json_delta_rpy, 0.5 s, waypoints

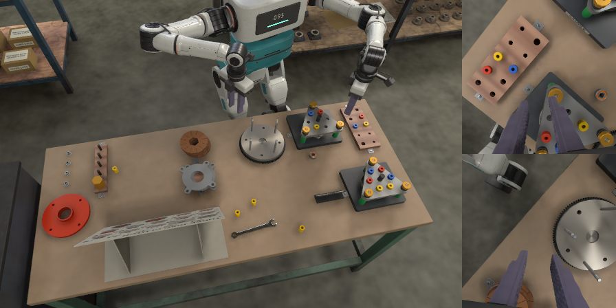R 359 -300 162, 0 0 -100, 95 31 0, 37. L 571 92 169, 0 0 -100, 56 -83 0, 32. Base. Camera 1119 -705 1157, -48 24 -84, 45 89 0

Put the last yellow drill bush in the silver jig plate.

{"right": {"position": {"x": 0.1, "y": 0.3, "z": 0.1}, "rotation": {"roll": 0.0, "pitch": -0.1, "yaw": -0.1}}, "left": {"position": {"x": 20.9, "y": 104.5, "z": -3.9}, "rotation": {"roll": -0.2, "pitch": -0.1, "yaw": -1.4}}, "base": {"forward": -0.1, "left": 0.0, "turn_left": 0.0}}
